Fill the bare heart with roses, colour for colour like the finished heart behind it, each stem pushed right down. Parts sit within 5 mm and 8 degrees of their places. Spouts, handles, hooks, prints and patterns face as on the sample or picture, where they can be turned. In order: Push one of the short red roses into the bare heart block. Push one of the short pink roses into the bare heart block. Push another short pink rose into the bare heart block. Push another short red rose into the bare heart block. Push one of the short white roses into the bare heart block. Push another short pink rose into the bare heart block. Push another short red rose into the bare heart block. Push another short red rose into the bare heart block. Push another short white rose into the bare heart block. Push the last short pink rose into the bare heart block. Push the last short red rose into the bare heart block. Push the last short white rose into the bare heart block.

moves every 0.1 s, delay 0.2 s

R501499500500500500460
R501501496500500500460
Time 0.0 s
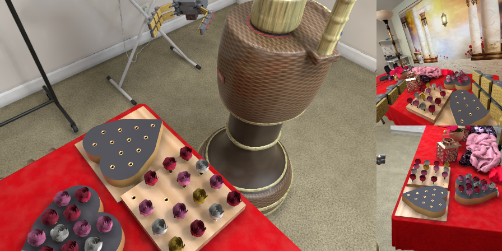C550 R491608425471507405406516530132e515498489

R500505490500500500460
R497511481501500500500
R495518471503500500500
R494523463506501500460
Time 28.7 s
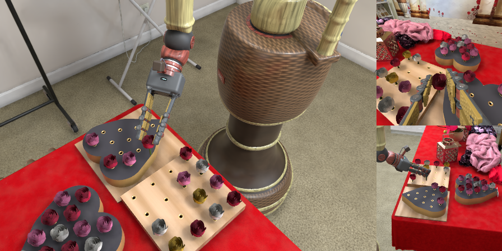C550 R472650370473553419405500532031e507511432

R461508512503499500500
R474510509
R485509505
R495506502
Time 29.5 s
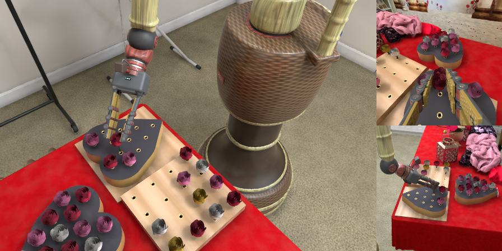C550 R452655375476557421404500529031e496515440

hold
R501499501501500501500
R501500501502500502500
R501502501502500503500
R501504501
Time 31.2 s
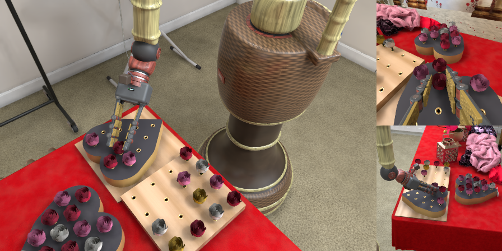C550 R452666375474557422404496529033e492524437

hold
hold
hold
hold
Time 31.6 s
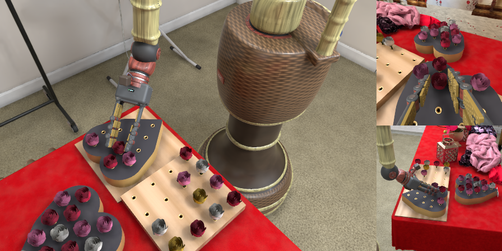C550 R452666375474558423404496529040e492524437

R501491503
R502482505
R505470505
R510463502
R516463491499499499500
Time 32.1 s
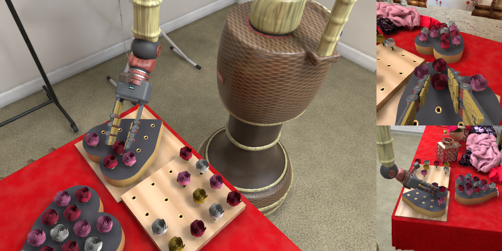C550 R452664376474558423404496529040e494521438

R522470479499499499507
R525481467499498499500
R527489460
R527497456499498499500
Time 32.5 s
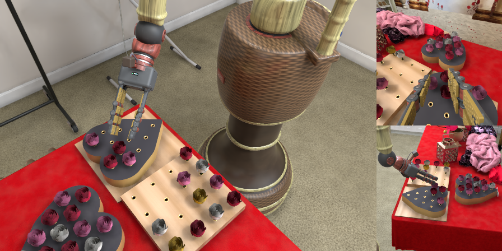C550 R458649373475558422404496528040e503509438

R527502456499498499500
R526507456498498499500
R525510456498498499500
R524513456499498499500
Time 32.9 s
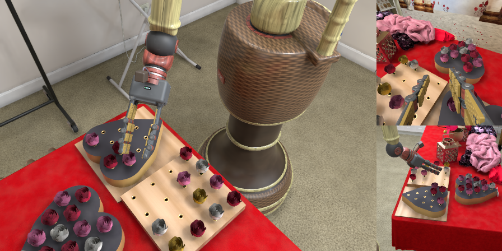C550 R469648354478558421403498526047e511508426

R523514457499498499500
R522516460
R519515464
R513513473
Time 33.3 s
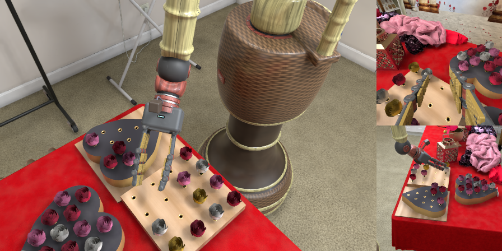C550 R479653335481557420403500523047e516514413

R508509484
R504505494
hold
Re493502494
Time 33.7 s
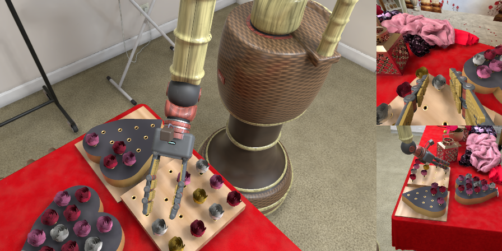C550 R485660323481557420403500523047e519521404

hold
hold
R499502497501500500500
R499507493502500499500
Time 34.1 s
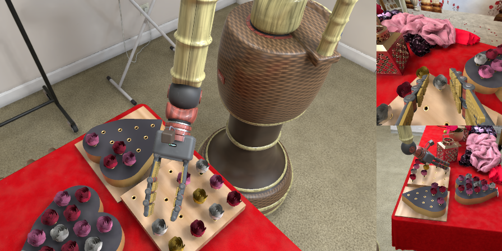C550 R485660322481556420403500523047e519521402

R498511491503500499500
R498512492503500500481
R498510495502500500500
R500507498
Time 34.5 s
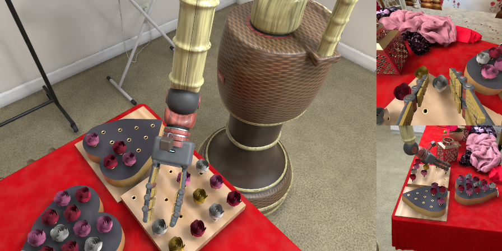C550 R484664319482559421403500523047e518523400

R500503501501500500500
R501501501
hold
hold
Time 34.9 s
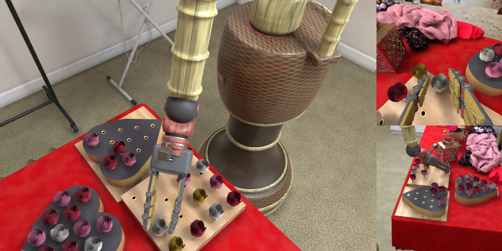C550 R484668318482561423403500523040e518526398

hold
hold
R500491501
R500482501499500500495
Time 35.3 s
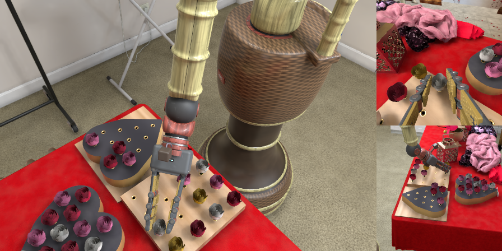C550 R484668318482561423403500523032e518526398

R498474503499500500500
R495473508
R488474520500501500500
R481476531500502500500
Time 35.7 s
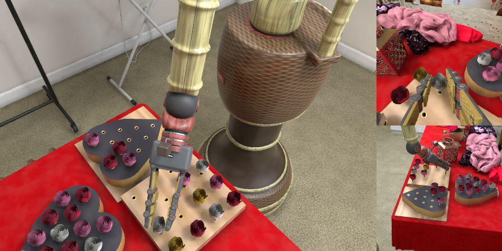C550 R484664318482561423403500523031e519522400

R475479541499505500500
R473481545499508500500
R472484547499510501500
R472486546499511501500
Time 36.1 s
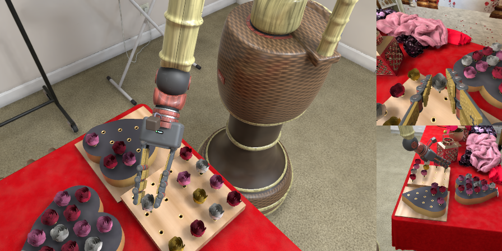C550 R477654327480560423403500525031e517513410

R472488547499513501500
R471489547499514501500
R471491548499514501500
R470493549499513501500
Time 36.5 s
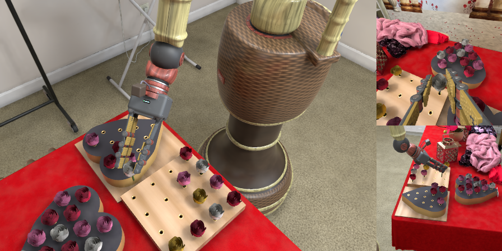C550 R464647349467559426409500541031e515508422

R470495549499513501500
R470498549499513501500
R471502548500512501500
R471506547500510501500
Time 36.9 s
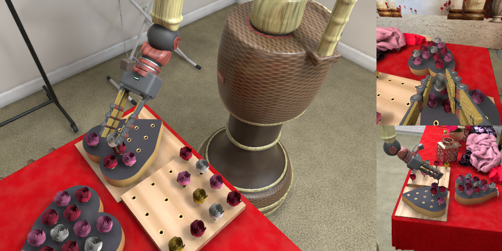C550 R452645369453557432418500557031e512505432

R474513543500508500500
R478519537500505500500
R486521524500503500500
R494517512
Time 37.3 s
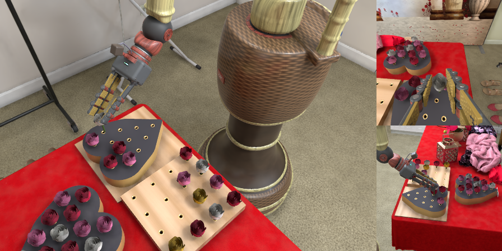C550 R440648388444556439426500568031e506508440

R499509504500501501500
hold
hold
hold
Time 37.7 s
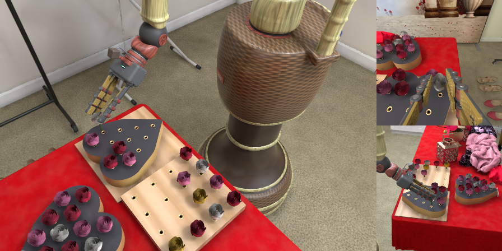C550 R436655394443556441428500570031e500515443

R500501501501500501500
R501505501
R501508501501500501500
R501510502
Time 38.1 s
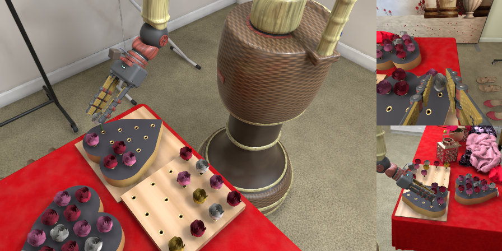C550 R436656394442556441428499570031e499515443

R501512502
R501514501
R500514501
R501513501
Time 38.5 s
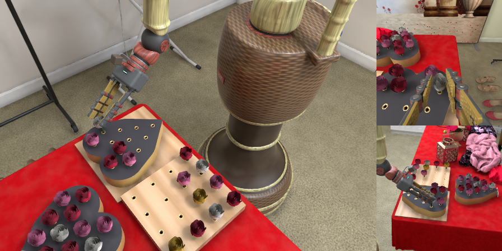C550 R436660394442556442428498570031e497519442

R501508501
R501504501500500500510
R501503501501500499509
R501502501
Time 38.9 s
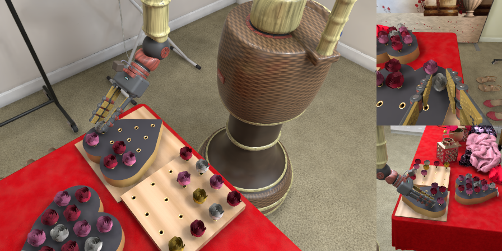C550 R436665394441556441428498570031e495524441

hold
hold
R501500501
hold
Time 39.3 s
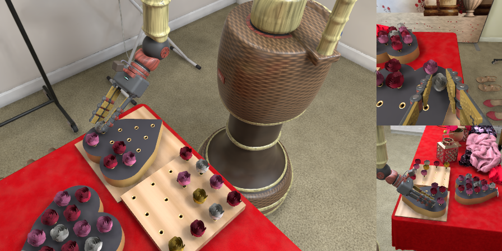C550 R436665394442556441428498570033e495524441

hold
hold
hold
R500498501
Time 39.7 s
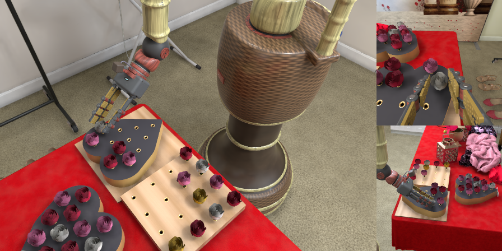C550 R436666394442557442428498570040e495524440

hold
R501497502
R502490503
R505481504
R512469503500499500500
R522462501500497500500
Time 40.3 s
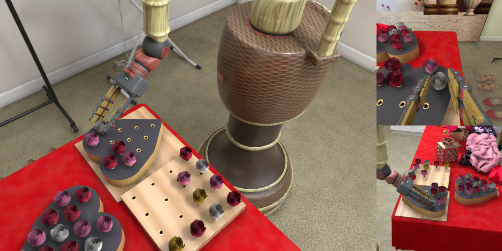C550 R436665394442557442428498570040e495522441

R533463492500494500500
R541470484499491500507
R546481476499489500500
R548491472499487499500
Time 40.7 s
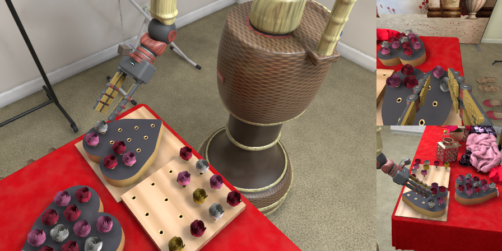C550 R442653395443557440427498568040e505510443

R549499469500485499500
R547503468499484499500
R547508467499485499500
R546511467499485499500
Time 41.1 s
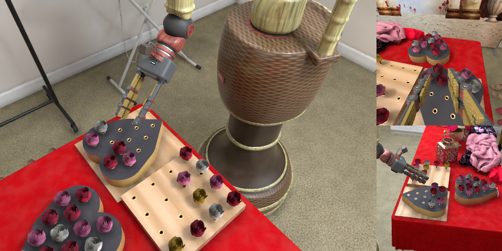C550 R464647383455557431415498553042e513505439

R545512466499486500500
R544514466499488500500
R542517468499491499500
R537517471499493499500
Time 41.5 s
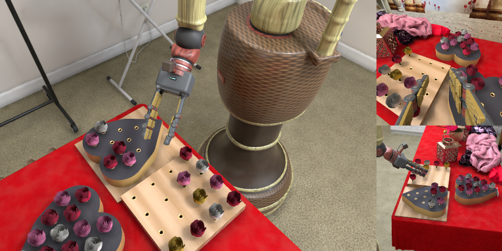C550 R480650370469557424407499537047e515508430

R527514478
R517510486
R508504493
R503501499
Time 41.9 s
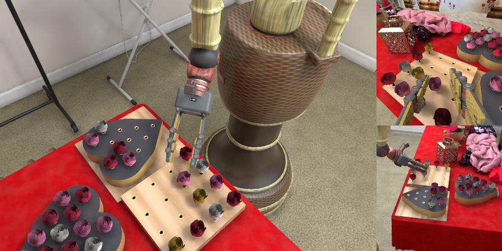C550 R496658357478557420403500526047e519515418

hold
hold
R500503499498499501500
R500508497496500501500
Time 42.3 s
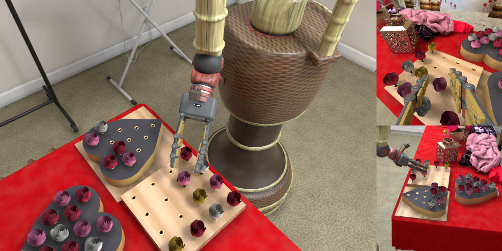C550 R499660354479556420403500526047e520517415

R500513497495500501500
R499514497495500502481
R499512499496500501500
R500508500
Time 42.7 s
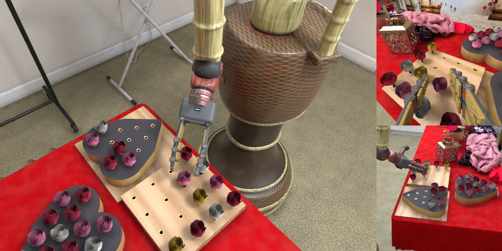C550 R499664353478552418403500525047e518523413

R501504500
Re490506489
Re490504490
R500498501499500501500
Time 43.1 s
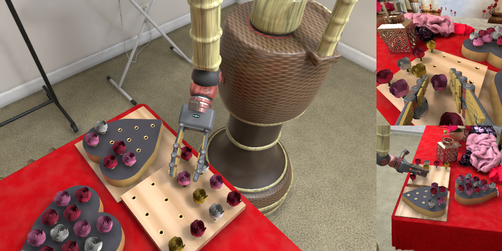C550 R498668352478549416403500525047e515529411

hold
hold
hold
hold
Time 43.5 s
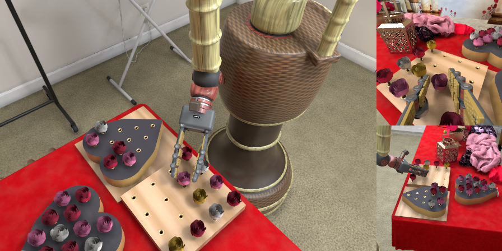C550 R498668352478549416403500525038e513530409

hold
hold
R500491502
R500482503500500500496
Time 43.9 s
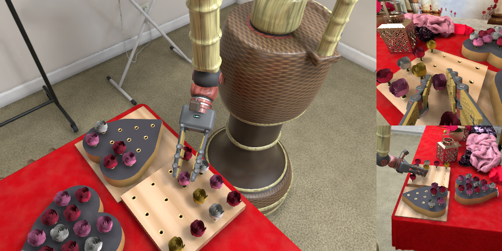C550 R498668352478549416403500525032e513530409

R498475505
R493473508
R481472513500502500500
R469472519501505499500
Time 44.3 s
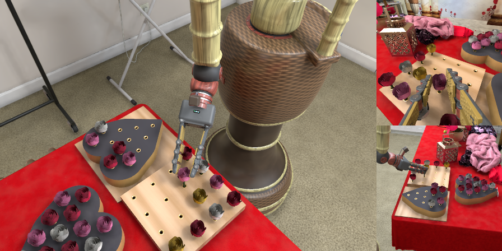C550 R498664353478549416403500525031e515524412

R461473524501509499500
R457474526502512499500
R456477528502515499500
R454479528502517499500
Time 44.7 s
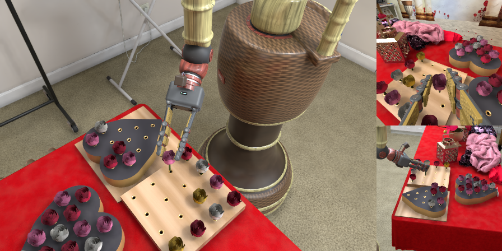C550 R489653359474550417405500530031e514513423

R453484528503518499500
R451488528503517499500
R451496528503516499500
R453505527502515499500
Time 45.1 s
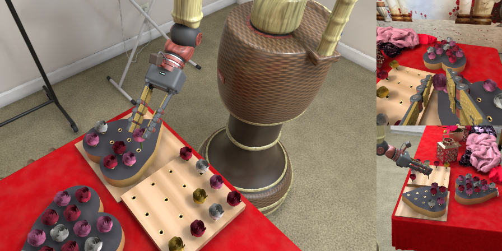C550 R467644371456553427415501552031e515504432

R463518523502512500500
R473526517501508500500
R486527510501504500500e477525493
R494522505e482521493
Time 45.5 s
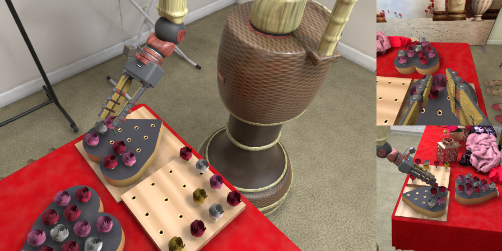C550 R450645381445556438426501567031e510506436

R500511502e490513494
Re496506497
hold
hold
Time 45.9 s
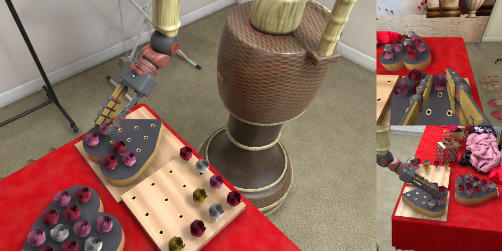C550 R444656384442557441429500570031e503514434

R500502501501500501500
R500506501502500501500
R501509501
R501510501
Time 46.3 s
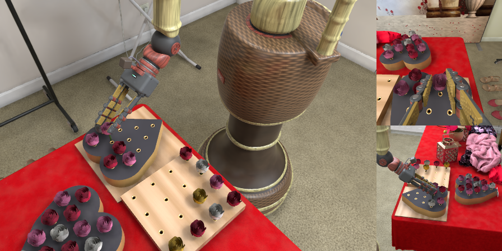C550 R444655384442556441429500570031e503514433

R501512502
R500514501
R500514501
R501513501
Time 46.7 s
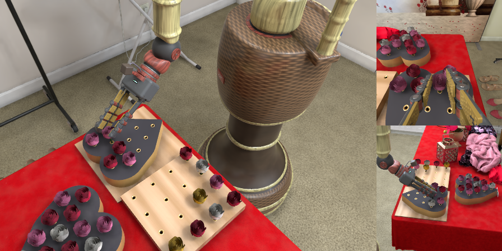C550 R444661384441557442429498570031e501518432

R501508501
R501504502501501500510
R501503502501501499508
R501502502501500499500
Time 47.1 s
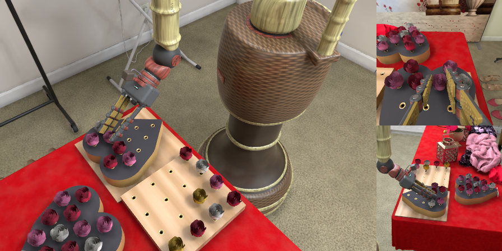C550 R444665384441556442429498570031e499523431

hold
hold
hold
hold
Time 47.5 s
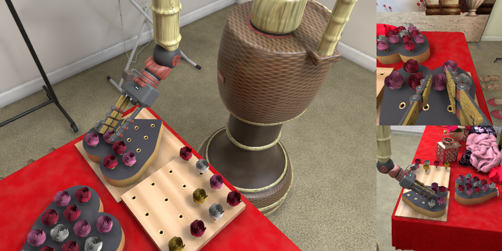C550 R444665384441556442429498570032e499523431

hold
hold
hold
R502490502
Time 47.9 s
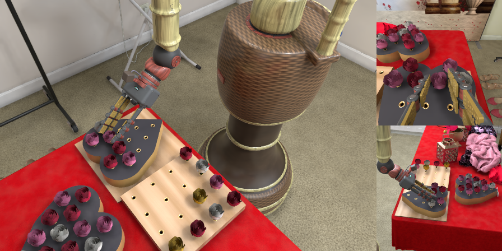C550 R444666384441557443429498571039e499523431

R505480503
R513468501
R521462496500498500500
R530464485500494500500
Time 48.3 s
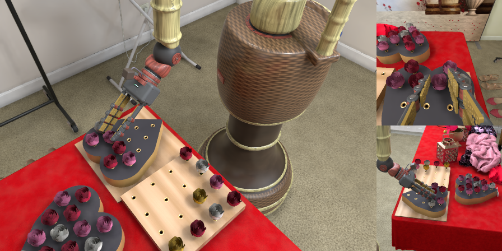C550 R445663385441557443429498571039e501519431

R537472474499490500507
R541482465499488499500
R541490461500486499500
R541496458500484500500
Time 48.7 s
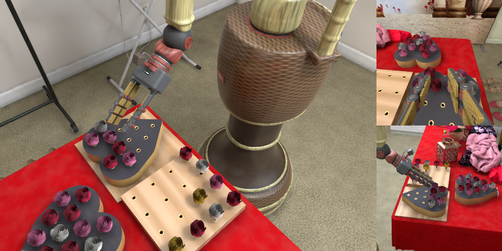C550 R457649379445557439424498565039e512507432

R541500458499482500500
R540504457499482499500
R539506457499482499500
R538509456499483499500
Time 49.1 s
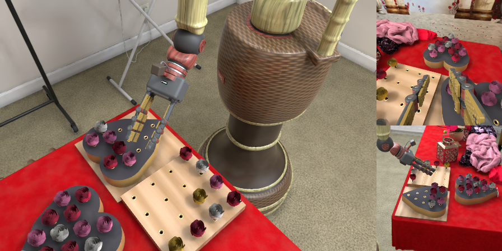C550 R473647362459557429412498548046e519505425

R538511457499484499500
R537512457499485499500
R536513457499486499500
R534514459499490499500
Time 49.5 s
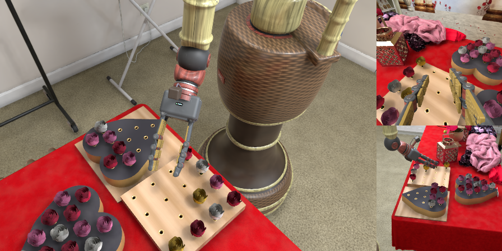C550 R489651344478557421404499527046e521509415

R531515463499493500500
R524513472
R515510481500498500500
R507504491
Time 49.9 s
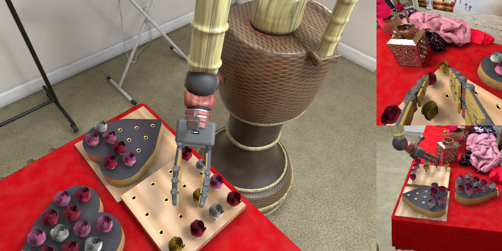C550 R502657326490557418401500512046e525516404

R503500498
R501498501
hold
R501499500
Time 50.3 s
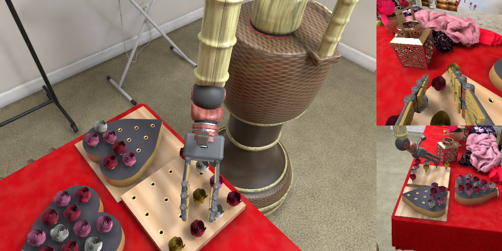C550 R506660321491557418401500511046e527519400

R500503498499500500500
R500507496498500500500
R500512495498500500500
R501513495498500500482
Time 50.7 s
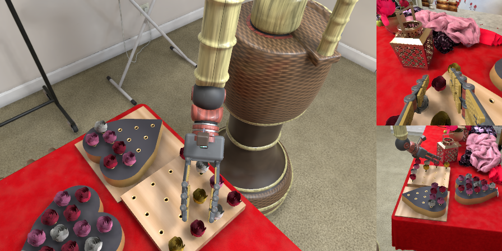C550 R506661320491557418401500511046e527520399

R501511496
R501508499
R500503500
R500501502
